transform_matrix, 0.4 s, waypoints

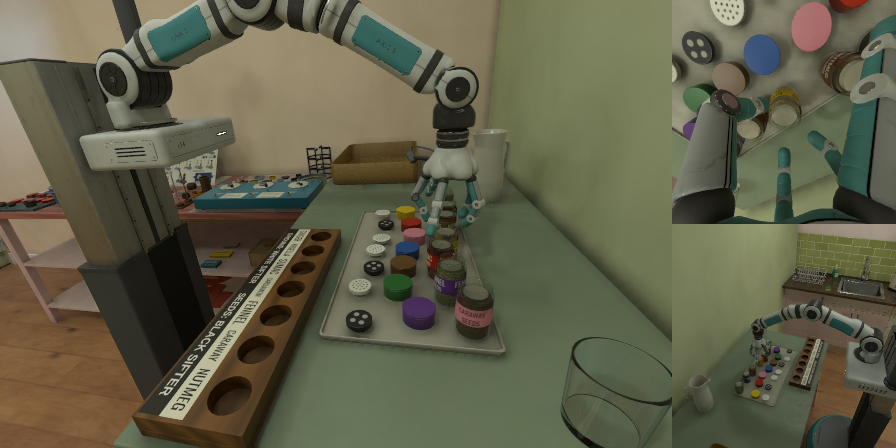R 755 -50 121, 0 0 -100, 100 -9 0, 65, tips 0 -41 146, 113 -37 129, 24 32 147, -24 33 146, -113 -37 129. Base. Camera 646 -690 390, -19 90 -40, 98 17 -9
matrix: 0.086 0.996 -0.005 0.755 0.996 -0.086 0.000 -0.050 -0.001 -0.005 -1.000 0.121; gripper: 0.065; thumb: 0.000 -0.041 0.146; index: 0.113 -0.037 0.129; middle: 0.024 0.032 0.147; ring: -0.024 0.033 0.146; little: -0.113 -0.037 0.129
base: 0.000 0.000 0.000

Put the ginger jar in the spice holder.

matrix: 0.086 0.996 0.003 0.756 0.996 -0.086 0.002 -0.049 0.002 0.002 -1.000 0.096; gripper: 0.042; thumb: 0.000 -0.028 0.147; middle: 0.019 0.025 0.147; ring: -0.016 0.023 0.147
